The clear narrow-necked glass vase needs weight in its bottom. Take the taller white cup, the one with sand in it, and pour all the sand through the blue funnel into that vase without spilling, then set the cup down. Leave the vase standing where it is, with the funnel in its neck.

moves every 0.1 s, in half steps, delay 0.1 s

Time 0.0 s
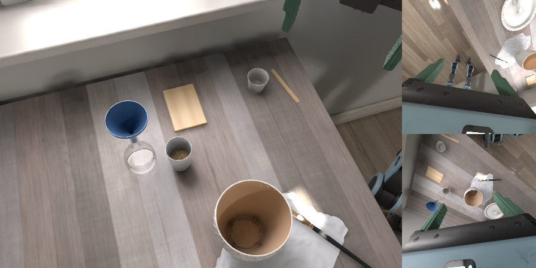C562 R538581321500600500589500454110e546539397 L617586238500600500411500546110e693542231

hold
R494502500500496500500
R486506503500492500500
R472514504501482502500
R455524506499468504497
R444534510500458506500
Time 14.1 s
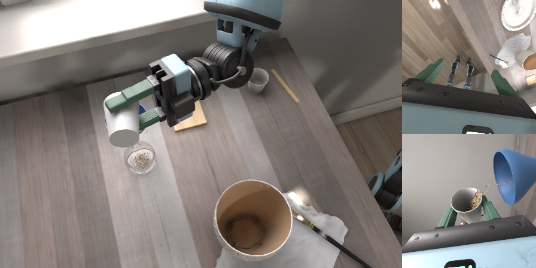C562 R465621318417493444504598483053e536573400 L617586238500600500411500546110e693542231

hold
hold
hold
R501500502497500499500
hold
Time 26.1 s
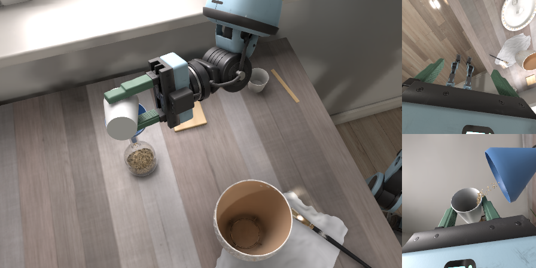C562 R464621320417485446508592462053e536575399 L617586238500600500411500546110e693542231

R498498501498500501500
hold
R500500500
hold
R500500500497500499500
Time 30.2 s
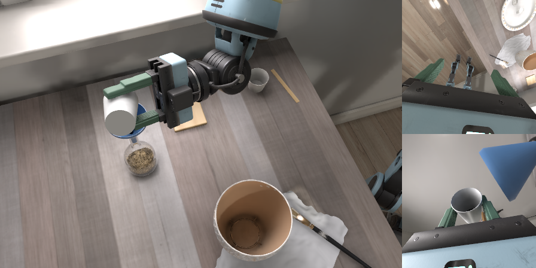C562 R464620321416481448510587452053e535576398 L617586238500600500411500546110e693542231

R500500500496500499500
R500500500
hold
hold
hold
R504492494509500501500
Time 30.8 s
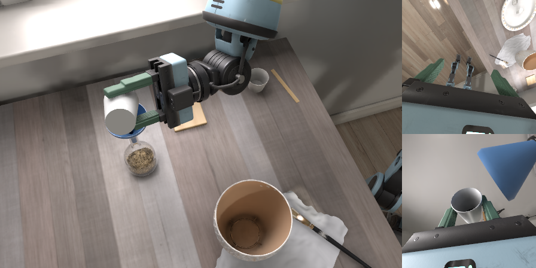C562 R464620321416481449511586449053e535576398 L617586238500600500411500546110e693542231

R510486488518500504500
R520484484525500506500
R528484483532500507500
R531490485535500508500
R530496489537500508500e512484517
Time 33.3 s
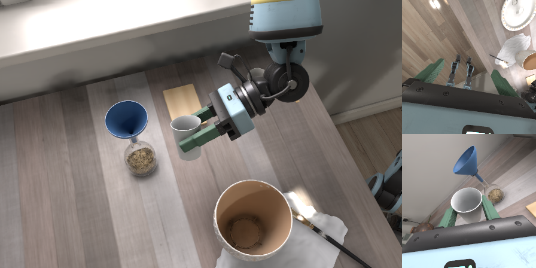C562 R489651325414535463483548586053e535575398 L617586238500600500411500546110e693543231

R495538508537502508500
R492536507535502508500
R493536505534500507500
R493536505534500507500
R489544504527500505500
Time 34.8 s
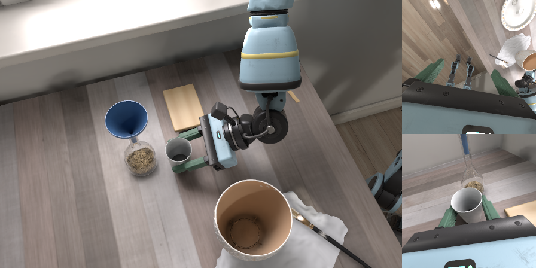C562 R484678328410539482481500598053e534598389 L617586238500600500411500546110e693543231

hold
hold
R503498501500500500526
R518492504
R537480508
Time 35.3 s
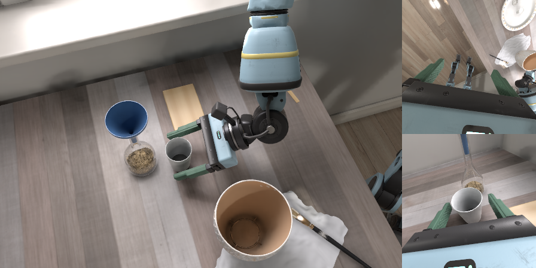C562 R484678328410539482481500598093e534598389 L617586238500600500411500546110e693543231

R553460511
R560442512
R555430512
R546428509
R530444506
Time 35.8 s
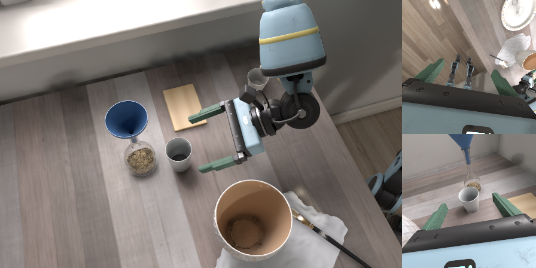C562 R497665331410539482481500598105e534588393 L617586238500600500411500546110e693543231

R516464503
R506482500
hold
hold
hold
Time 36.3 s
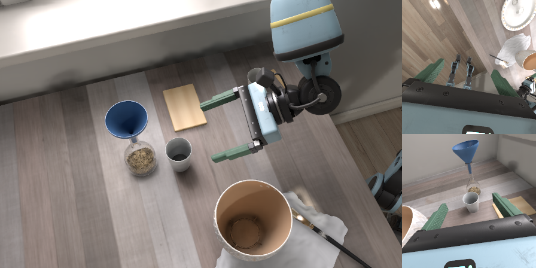C562 R502656332410539482481500598105e534582395 L617586238500600500411500546110e693543231

hold
hold
hold
hold
hold
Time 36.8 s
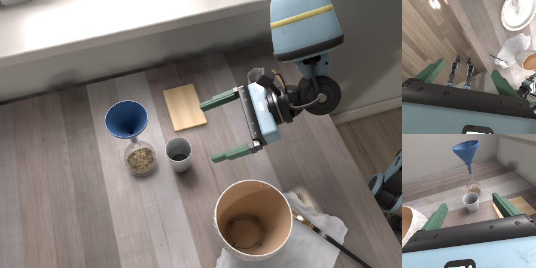C562 R502656332410539482481500598105e534582395 L617586238500600500411500546110e693543231

hold
hold
hold
hold
hold
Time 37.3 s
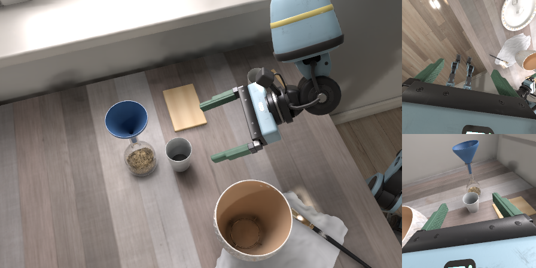C562 R502656332410539482481500598105e534582395 L617586238500600500411500546110e693543231

done
